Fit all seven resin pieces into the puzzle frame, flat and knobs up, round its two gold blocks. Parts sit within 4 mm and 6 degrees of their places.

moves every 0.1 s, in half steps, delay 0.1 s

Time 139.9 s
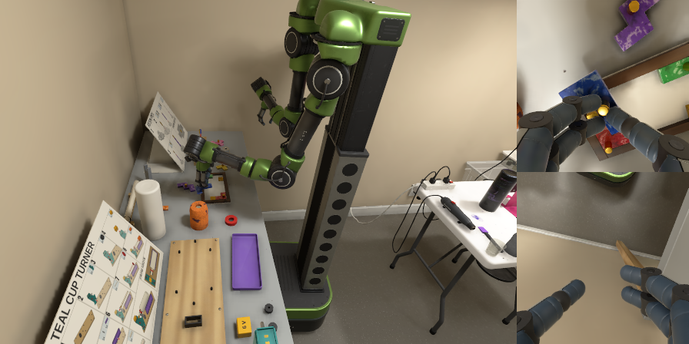C534 R527687655500600500411500454034t500474645i512525646m488525646e553653575 L459700511499600500535500593002t500512645i512490647m488496646e535650473

L537526501500520498500
L516514499
hold
hold
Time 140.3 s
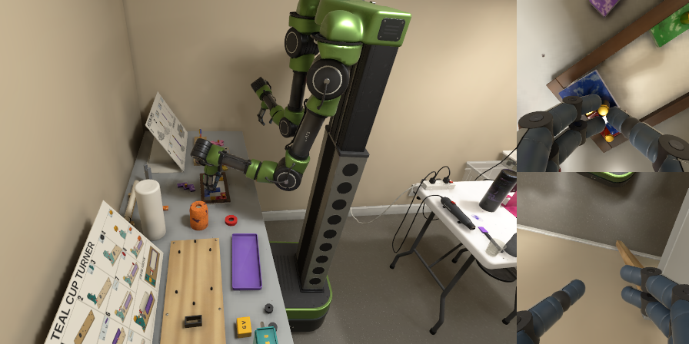C534 R527687655500600500411500454034t500474645i512525646m488525646e553653575 L465704511500600500547500588002t500512645i512490647m488496646e540652473

hold
L504500501498498502500
L505502503495494507500
L505504505492492510500
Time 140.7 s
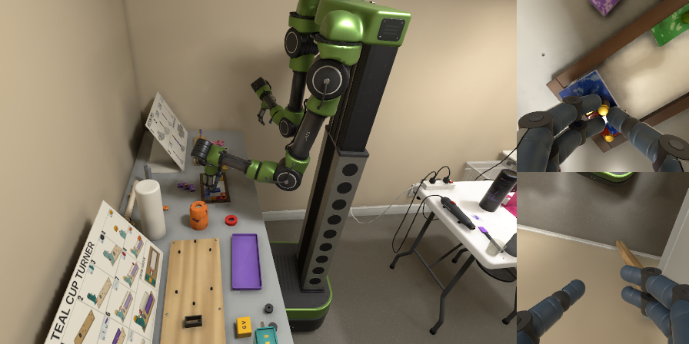C534 R527687655500600500411500454034t500474645i512525646m488525646e553653575 L465704511499600499547501589002t500512645i512490647m488496646e541652472

L505506503492492510500
L505514503493494507500
L504522499497498505500
L502522500
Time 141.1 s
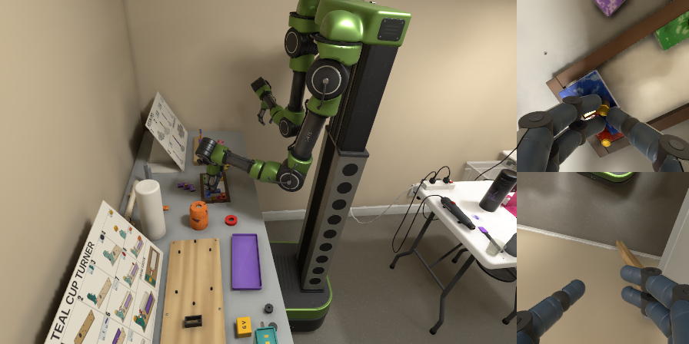C534 R527687655500600500411500454034t500474645i512525646m488525646e553653575 L466706512494600494542508590002t500512645i512490647m488496646e543652472

L502516500
L502512500
L502512498t500498500i500506498
L503510495
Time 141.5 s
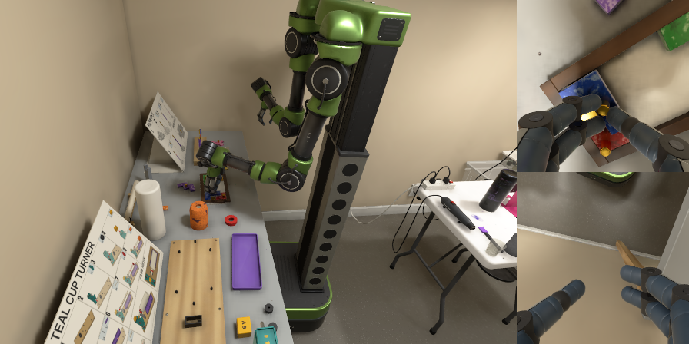C534 R527687655500600500411500454034t500474645i512525646m488525646e553653575 L466709512494600494543508590002t500512645i512490647m488496646e544652472

L503506493
L503504493
L503504495
hold
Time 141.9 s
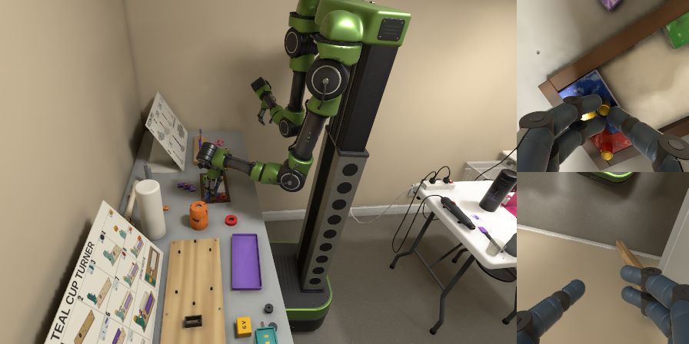C534 R527687655500600500411500454034t500474645i512525646m488525646e553653575 L466710511494600494543508590002t500513646i512490647m488496646e544652472

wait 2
Lt500498499i500503499
Lt500501500i500501500
Lt500502500i500498500m500498500
Lt500503500i500497500m500497500
Lt500504500i500496500m500495500
Lt500509500i500492499m500488500
Lt500513500i500490499m500486501
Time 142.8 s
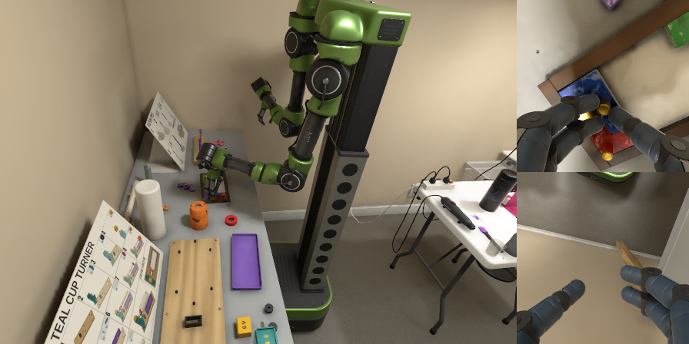C534 R527687655500600500411500454034t500474645i512525646m488525646e553653575 L466711511494600494543508590007t500515645i512487647m488493646e544652472

L500500500t500513500m500488501
Lt500511500
Lt500503500i500498500
Lt500496500m500498500
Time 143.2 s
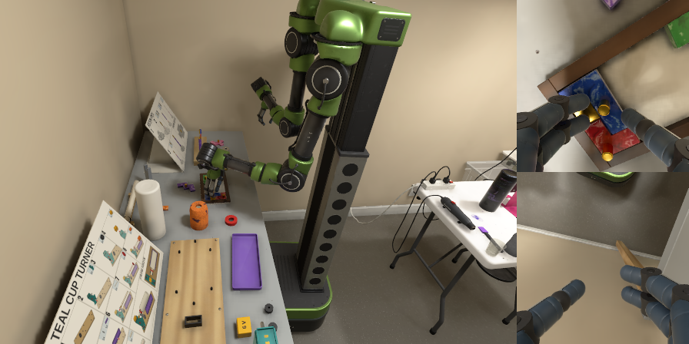C534 R527687655500600500411500454034t500474645i512525646m488525646e553653575 L466711511494600494543508590030t500527645i512479646m488481646e544652472

Lt500494500
L502486498
L504468497
L497454496503510507500
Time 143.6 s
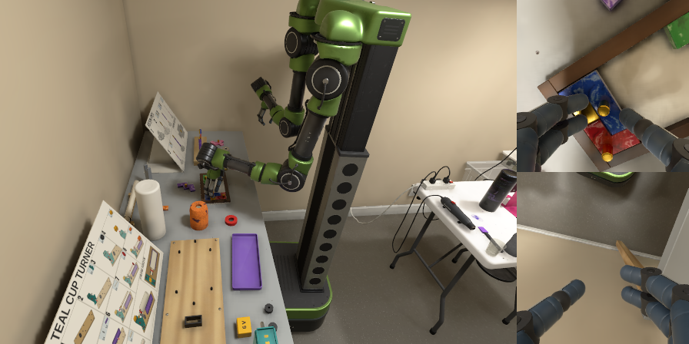C534 R527687655500600500411500454034t500474645i512525646m488525646e553653575 L466711511494600494543508590030t500525645i512478646m488478647e544652472

L488452492506530519500
L477458486509546537500
L470468479511556555500
L465476476506564564500
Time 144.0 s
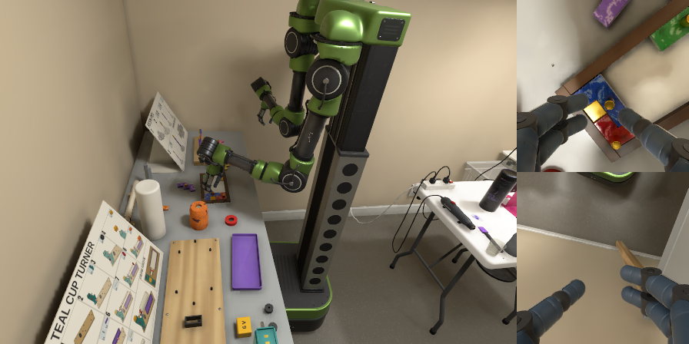C534 R527687655500600500411500454034t500474645i512525646m488525646e553653575 L464703510486599497551509585029t500524645i512478646m488478647e546652471

L461482475496572562500
L452486474482578554500
L448490475467582543500
L445492478457584533500
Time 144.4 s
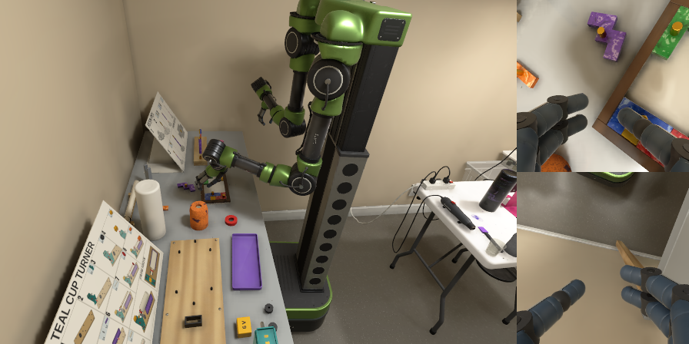C534 R527687655500600500411500454034t500474645i512525646m488525646e553653575 L456699506451586513576535555029t500523645i512478646m488478647e553653469

L447494478450582524500
L447494478446582516500
L449496477443582513500
L451496479443582511500
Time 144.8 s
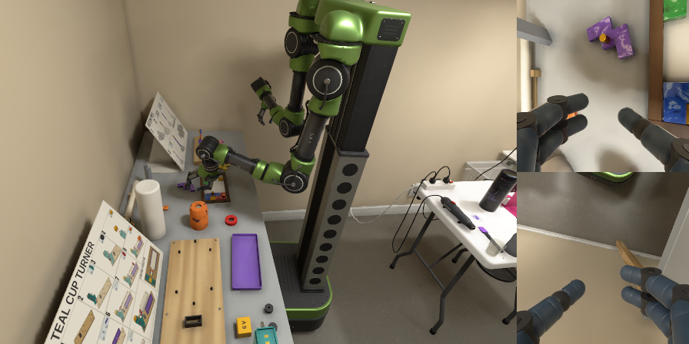C534 R527687655500600500411500454034t500474645i512525646m488525646e553653575 L445698502444581516582557500029t500524645i512478646m488478647e545652471

L451498479441580511500
L451498479441580509500
L449496479442580505500
L449496479444582496500
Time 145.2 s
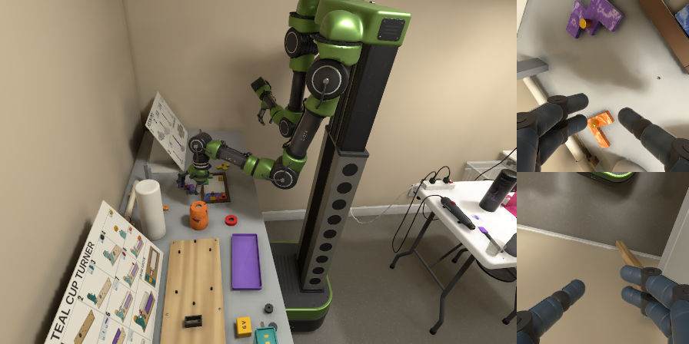C534 R527687655500600500411500454034t500474645i512525646m488525646e553653575 L436698498447584515564551443029t500524645i512478646m488478647e537651474

L449498479444582486500
L450500481448580473500
L450500481454578460500
L448500482462578452500
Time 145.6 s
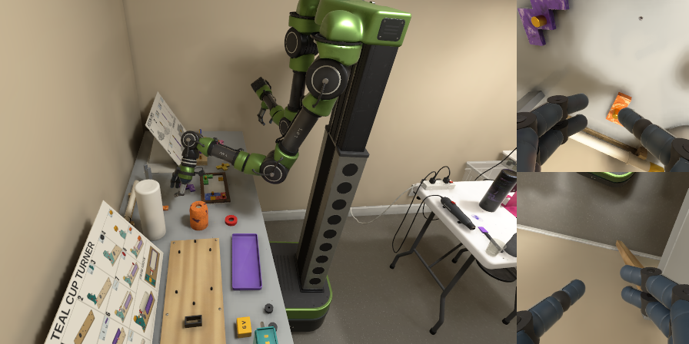C534 R527687655500600500411500454034t500474645i512525646m488525646e553653575 L427698494460591510527522406029t500523645i512478646m488478647e527648478

L447502480470578449500
L445506476478584457500
L440512473484590470500
L444520474491584483500
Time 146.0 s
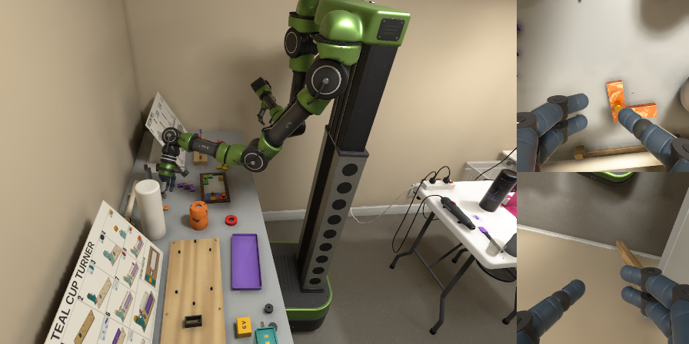C534 R527687655500600500411500454034t500474645i512525646m488525646e553653575 L418699491492600502482501402029t500523645i512478646m488478647e509639482

L457524478497568493500
L475522486500544498500
L489514494500522502500
hold
